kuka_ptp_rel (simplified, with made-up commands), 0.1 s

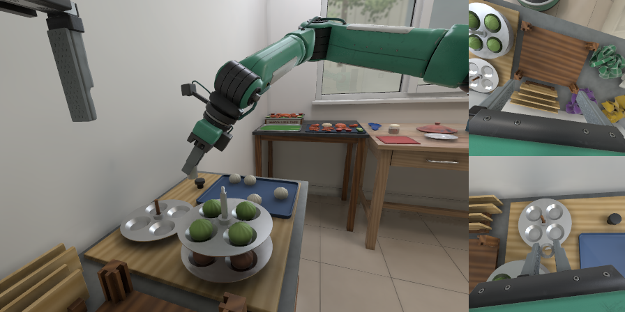R joints 109 32 -116 105 -114 59 79, 681 -122 993, 57 4 -82, 7 -100 -1, 23. L joints 113 36 -97 85 -72 99 -131, 638 205 1152, 0 0 -100, 0 100 0, 110. Torso joints 612. Base. Camera 449 302 1164, 27 -91 -31, -96 -27 -5

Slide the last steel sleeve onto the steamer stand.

R: PTP_REL {A1 1.20, A2 -1.01, A3 0.67, A4 2.33, A5 0.51, A6 1.78, A7 2.59}
R: GRIP(0.0)
